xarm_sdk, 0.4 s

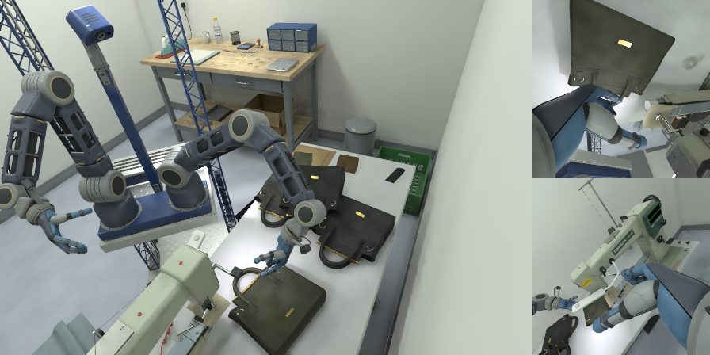R 526 -87 1153, 10 97 -23, 93 -17 -32, 81, tips 13 -10 103, 18 89 104, 3 90 105, -11 90 102. L 654 331 947, 14 -98 -15, 8 -14 99, 48, tips 13 2 105, 13 -80 106, 5 -36 62, -8 -34 55. Camera 1159 300 1701, -76 13 -64, 26 96 -12
right.set_servo_cartesian([525.5, -86.7, 1153.4, -125.2, -66.7, 27.2])
right.set_gripper_position(850)
right.move_thumb(12.5, -10.3, 103.3)
right.move_index(17.8, 89.0, 104.3)
right.move_middle(3.3, 89.6, 105.3)
right.move_ring(-10.6, 89.9, 102.2)
left.set_servo_cartesian([653.6, 330.6, 947.0, 98.9, 3.4, 8.8])
left.set_gripper_position(505)
left.move_thumb(12.7, 2.2, 104.5)
left.move_index(13.0, -80.1, 105.5)
left.move_middle(5.3, -36.5, 62.2)
left.move_ring(-8.3, -33.8, 55.3)

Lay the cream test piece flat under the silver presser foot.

finish()
